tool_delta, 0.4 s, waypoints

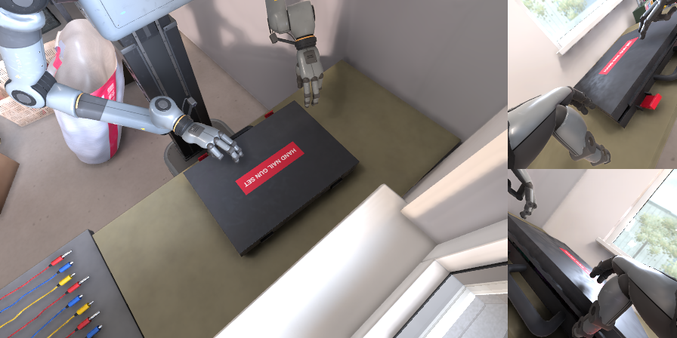R -130 695 408, 47 83 -29, 71 -55 -44, 85, tips 17 -7 123, 28 94 125, 6 95 125, -13 40 67. L 119 680 619, 3 99 -13, -26 14 96, 78, tips 17 1 124, 28 -94 125, 6 -93 125, -13 -40 67. Base. Camera 758, -6 89 45, 100 7 0

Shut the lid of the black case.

R499495507499500500483t499509501i500500500m500500500r500499500 L500500500500500500499t500499500i500500500m500501500r500500500
